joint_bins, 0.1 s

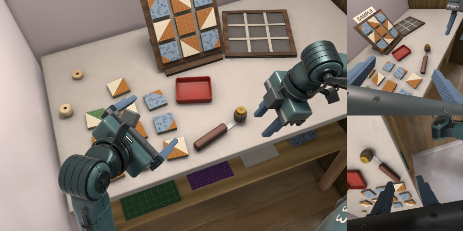R joints 64 19 -56 111 -109 99 -8, 407 14 168, 10 35 -93, -100 6 -8, 44. L joints 17 33 25 131 78 -95 137, 420 268 266, 65 -60 -47, -76 -48 -43, 110. Torso joints 385. Base. Camera 22 299 837, 57 -11 -81, -27 -96 -6

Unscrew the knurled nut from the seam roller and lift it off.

128 128 128 129 128 128 129 102 127 128 129 129 129 128 128 255 128 139 118 124
